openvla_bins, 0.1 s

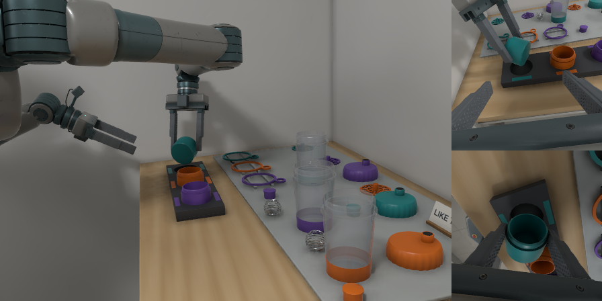R -124 -10 1342, -2 100 -4, 96 1 -29, 73. L -282 -20 1275, 88 38 28, 19 24 -95, 128. Base. Camera 427, -7 -96 -26

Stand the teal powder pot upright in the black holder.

126 127 127 150 102 121 139 128 128 128 128 128 128 255 128 128 128
